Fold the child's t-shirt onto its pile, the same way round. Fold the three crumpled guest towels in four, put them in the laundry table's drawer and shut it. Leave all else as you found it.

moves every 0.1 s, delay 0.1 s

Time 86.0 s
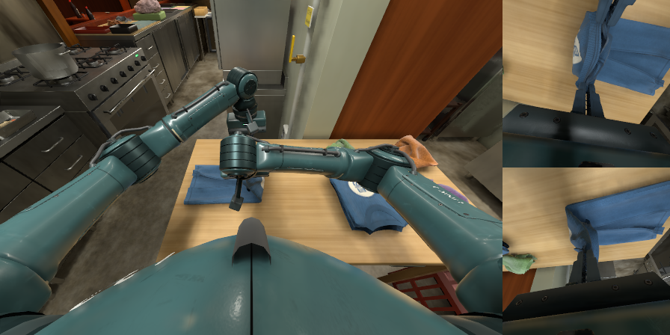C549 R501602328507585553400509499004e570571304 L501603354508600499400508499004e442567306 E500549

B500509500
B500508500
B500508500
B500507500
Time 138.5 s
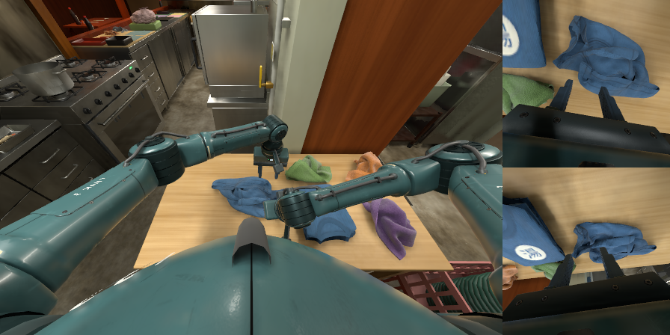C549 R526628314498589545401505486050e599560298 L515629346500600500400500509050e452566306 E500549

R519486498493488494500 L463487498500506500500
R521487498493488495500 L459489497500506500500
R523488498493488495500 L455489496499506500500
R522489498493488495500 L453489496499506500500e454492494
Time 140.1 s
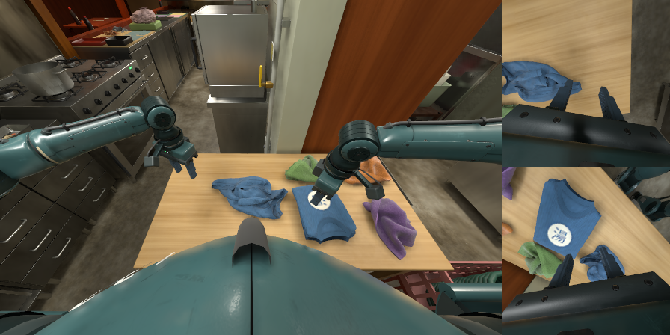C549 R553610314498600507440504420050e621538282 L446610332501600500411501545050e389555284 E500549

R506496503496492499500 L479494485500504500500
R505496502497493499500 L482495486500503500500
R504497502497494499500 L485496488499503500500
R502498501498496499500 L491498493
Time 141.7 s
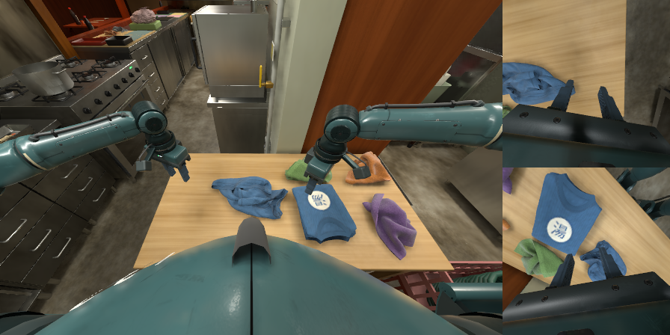C549 R548609323500600500433500425047e613537290 L445614334500600500407500537047e389557284 E500549

R486508512500510500500 L512514514500493500500
R486509512500511500500 L512515514500492500500e514504512
R486511512500512500500 L512515513501492500497
R487512512501512500500 L512515513501492500500
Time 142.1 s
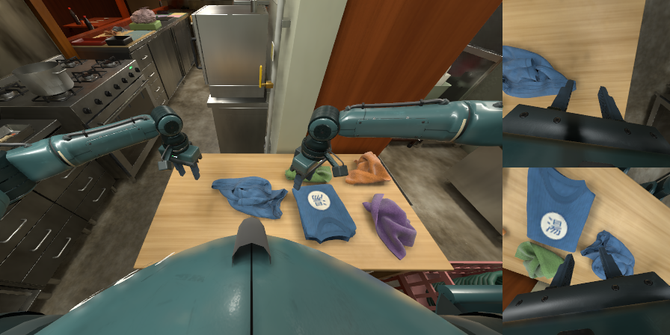C549 R541614328500600499422500438047e606539296 L450621340500600500403500526044e395560289 E500549

R486513512501512500500 L512517513500492500500
R486514512500512500497 L512518512500492500500
R486515511500512500500 L511518511501492500500
R486516510500512500500 L510518511501492500497
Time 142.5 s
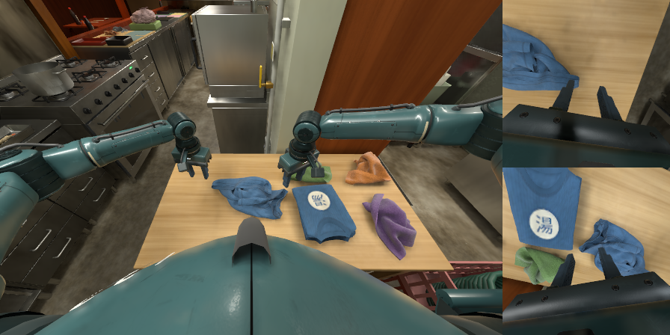C549 R535620333500600500411500454044e599543300 L455629345500600500401500514044e402565293 E500549

R486516510500512500500 L510518510500492500500
R487516510500511500500 L510518510500492500500
R487516509501511500500 L510518509501493500500
R487517508501511500497 L509518508501495500500
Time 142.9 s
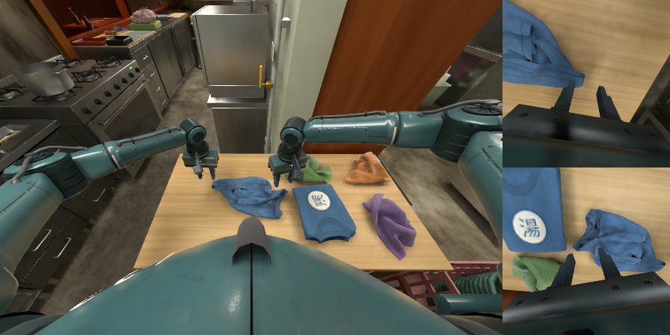C549 R529627338500600500405500470044e591548304 L460637350500600500400500502041e409569296 E500549

R488517508500511500500 L508518507
R489516508500510500500e483507506 L507518506500500500497
R489517506500509500500 L507518506
R490517505501509500500 L506517505
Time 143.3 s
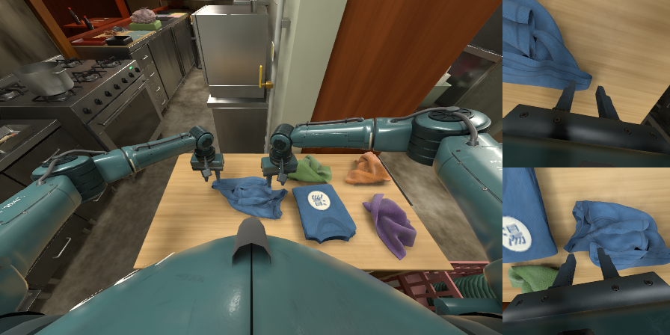C549 R524635341500600499401500486041e584552306 L463645353500600500400500500038e415573298 E500549

R491519505501508500500 L505516504
R493519504500507500500 L505515504
R493517504500506500500 L504514503
R494515503500505500500 L503511502
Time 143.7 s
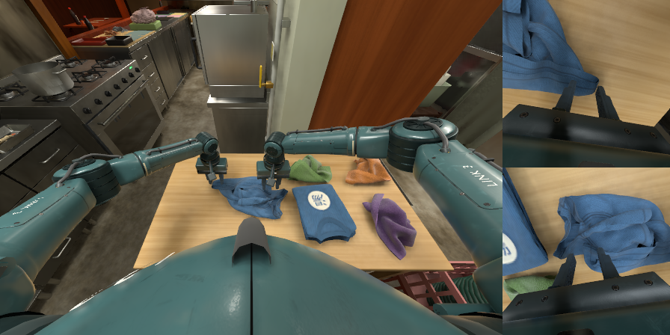C549 R521643343500600500400500497041e579558307 L465652354500600500400500500038e420576298 E500549

R496509501500503500500 L501506501
L501502500500500500497
hold
hold
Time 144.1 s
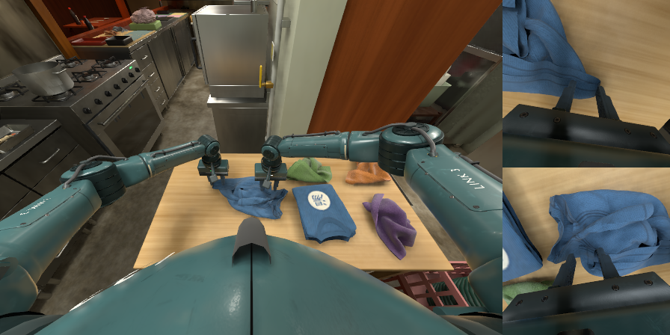C549 R519645343500600499400500500041e577559307 L465654355500600500400500500038e421577298 E500549

L500500500500500500496
L500500500500500500508
hold
hold
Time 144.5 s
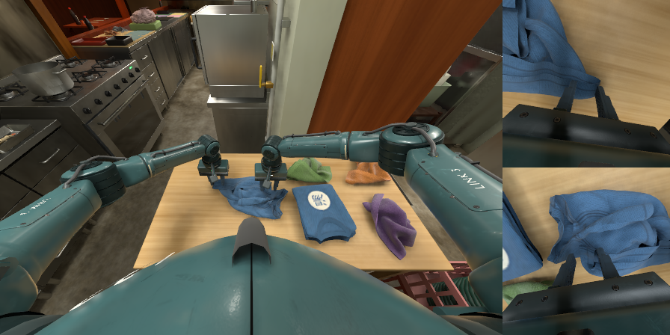C549 R520645343500600499400500500041e577559307 L465654355500600500400500500036e422577298 E500549

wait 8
R500503501
R500506502500500500503
R499508502
R499509502
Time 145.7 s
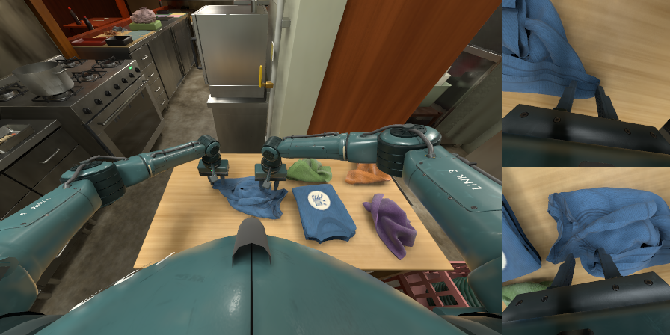C549 R519648344500600499400500500044e576561307 L465654355500600500400500500036e422577298 E500549

R499509502
R499509502501500501500
R499508502
R500507502
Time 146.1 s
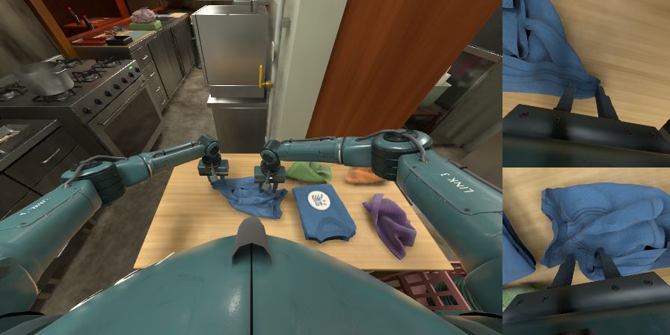C549 R519651345499600500400499500044e575563306 L465654355500600500400500500036e422577298 E500549

hold
hold
R500500500500501500490
R500500500500501499490
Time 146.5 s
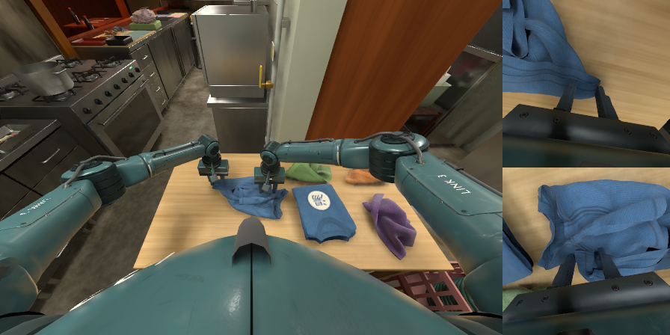C549 R519652345499600500400499500039e574564306 L465654355500600500400500500036e422577298 E500549

R500501500500500499490
R500500501500499500490
hold
hold
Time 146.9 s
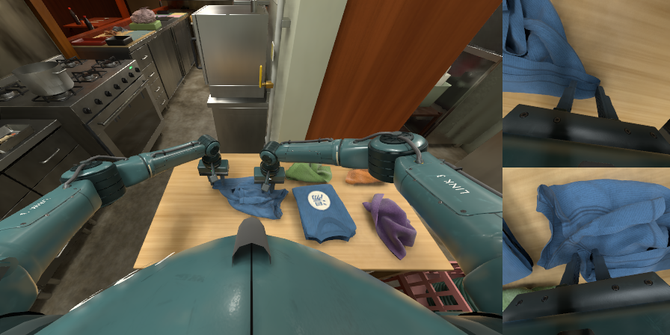C549 R519652345500600500400500500024e574564306 L465654355500600500400500500036e422577298 E500549

R500500500500501500490
R500501500500501500490
R500501500500500500492
R500500500500499500493
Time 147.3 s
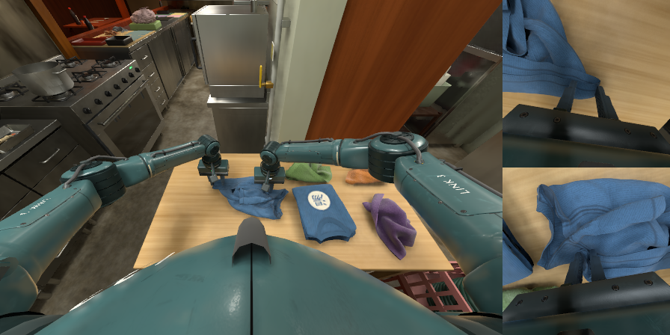C549 R519652345500600500400500500006e574564306 L465654355500600500400500500036e422577298 E500549

hold
hold
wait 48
L501501501
L502502502
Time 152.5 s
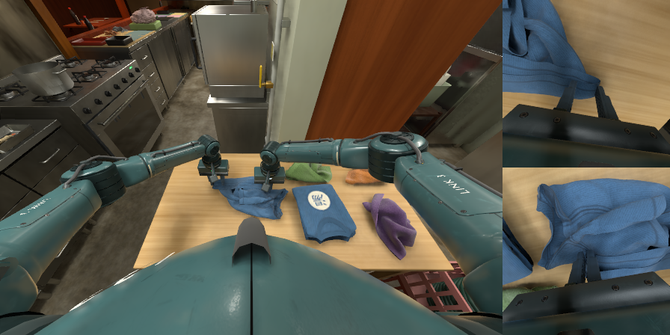C549 R519652345500600500400500500005e574564306 L466654355500600500400500500036e422577298 E500549

L502503502
L501503501
L500503500
L500503500
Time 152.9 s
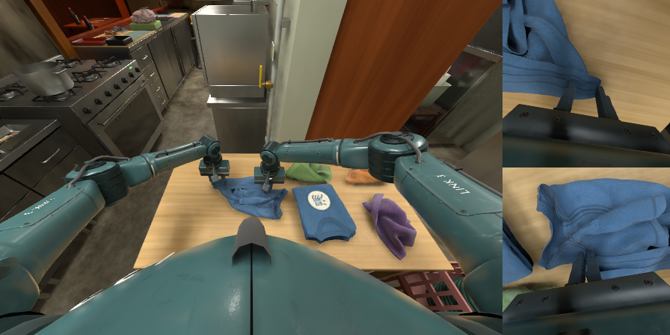C549 R519652345500600500400500500005e574564306 L466655355500600500400500500036e423577298 E500549

L500504500
L500504500
L500503500
L500503500
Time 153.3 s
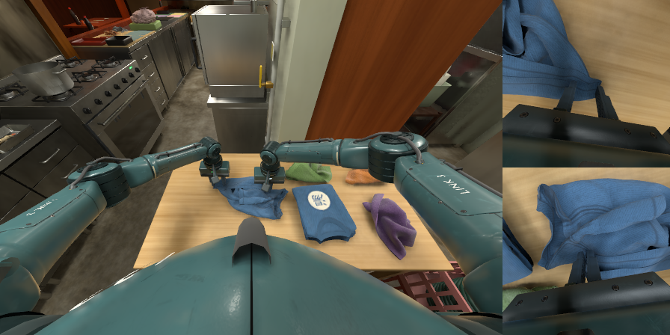C549 R519652345500600500400500500005e574564306 L466657355500600500400500500036e424578298 E500549

L500503500
L500503500
L500503500
L500503499
hold
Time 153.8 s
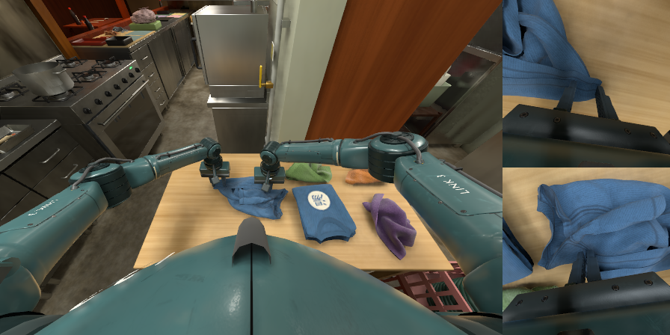C549 R519652345500600500400500500005e574564306 L466657355500600500400500500036e424578298 E500549

L500503500500500500500
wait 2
L500503499500500500497
hold
R500500500 L500503500
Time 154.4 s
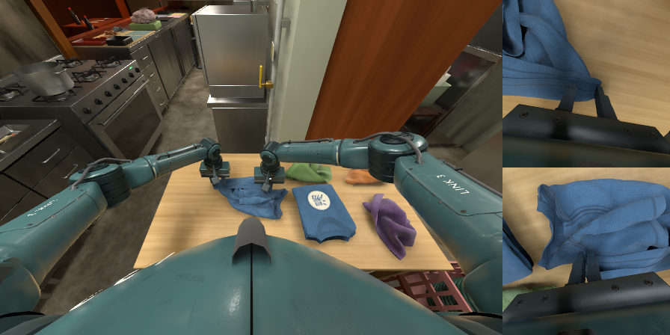C549 R519652345500600500400500500005e574564306 L467657355501600500400501500033e424578298 E500549

hold
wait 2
L500504500500500501497
hold
L500503499500500500495
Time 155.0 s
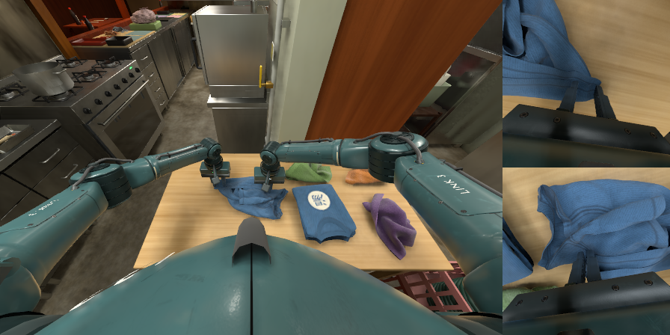C549 R519652345500600500400500500005e574564307 L467657356500600500400500500030e424578298 E500549

L500503499
L500503500500500501497
hold
L500504500499500501496
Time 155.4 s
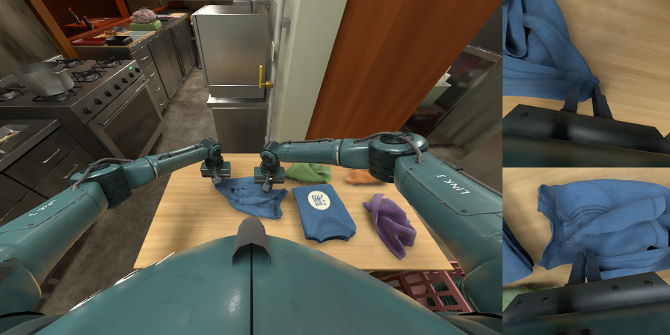C549 R519652345500600500400500500005e574564306 L467657355500600501400500500023e424578298 E500549

hold
L499503499500499500496
L500503499
L500504500500500501497
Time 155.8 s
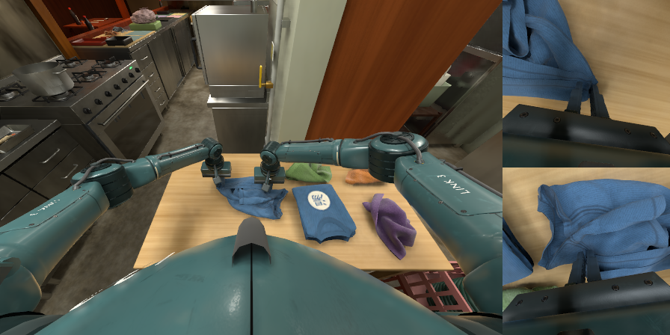C549 R519652345500600500400500500005e574564306 L468657355501600500400501499016e425578298 E500549

hold
L500503499500500500497
hold
L499503500500500500495
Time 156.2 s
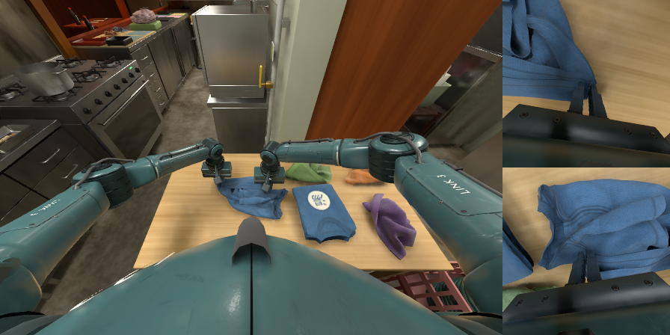C549 R519652345500600500400500500005e574564306 L468657355501600501400501500011e425578298 E500549

L500504500500500501495
hold
L500503499
hold
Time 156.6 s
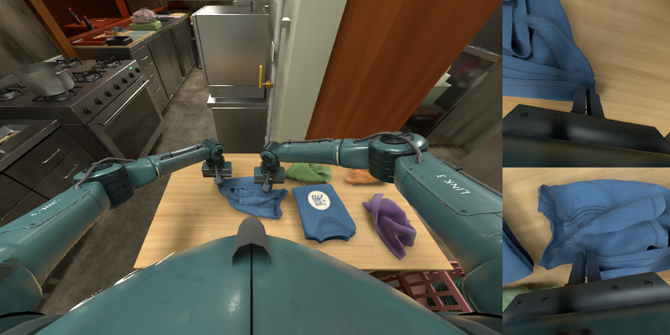C549 R519652345500600500400500500005e574564306 L468657355500600501400500500004e425578299 E500549

L499503500
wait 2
R500501500500500500497 L499503500499500500497
hold
L500503500500500500500
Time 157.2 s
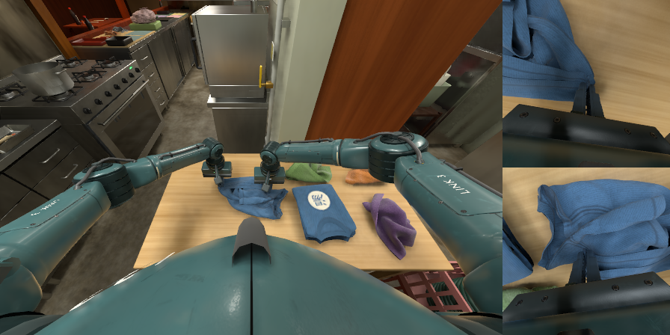C549 R519652345500600500400500500004e574564306 L468657355500600500400500500004e426578299 E500549

R500499501
R499496501 L499500499
R499492501 L499496498
R499489502e501491502 L499492499
